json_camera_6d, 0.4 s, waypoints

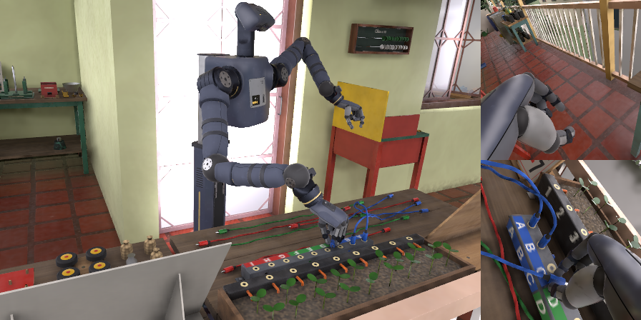R 266 232 1091, 5 94 35, 92 9 -37, 3, tips 16 33 124, 16 56 125, 7 45 63, -10 43 56, -22 42 51. L 542 -161 1787, 17 98 -1, -98 17 -8, 15, tips 15 -26 124, 15 -68 125, 7 -44 74, -10 -40 66, -22 -39 60. Base. Camera 611, 4 -95 -32
{"right": {"position": [0.266, 0.232, 1.091], "rotation": [0.381, -0.338, 0.861, 0.923, 0.086, -0.374], "gripper": 0.003, "thumb": [0.016, 0.033, 0.124], "index": [0.016, 0.056, 0.125], "middle": [0.007, 0.045, 0.063], "ring": [-0.010, 0.043, 0.056], "little": [-0.022, 0.042, 0.051]}, "left": {"position": [0.542, -0.161, 1.787], "rotation": [0.079, -0.024, -0.997, -0.981, 0.173, -0.082], "gripper": 0.015, "thumb": [0.015, -0.026, 0.124], "index": [0.015, -0.068, 0.125], "middle": [0.007, -0.044, 0.074], "ring": [-0.010, -0.040, 0.066], "little": [-0.022, -0.039, 0.060]}, "base": [0.000, 0.000, 0.000]}

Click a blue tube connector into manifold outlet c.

{"right": {"position": [0.258, 0.236, 1.089], "rotation": [0.319, -0.353, 0.880, 0.947, 0.070, -0.315], "gripper": 0.003, "thumb": [0.016, 0.032, 0.124], "index": [0.016, 0.058, 0.125], "middle": [0.007, 0.045, 0.063], "ring": [-0.010, 0.042, 0.056], "little": [-0.021, 0.042, 0.051]}, "left": {"position": [0.542, -0.161, 1.787], "rotation": [0.080, -0.023, -0.997, -0.981, 0.173, -0.082], "gripper": 0.015, "thumb": [0.015, -0.026, 0.124], "index": [0.015, -0.068, 0.125], "middle": [0.006, -0.044, 0.074], "ring": [-0.010, -0.039, 0.066], "little": [-0.021, -0.039, 0.060]}, "base": [0.000, 0.000, 0.000]}
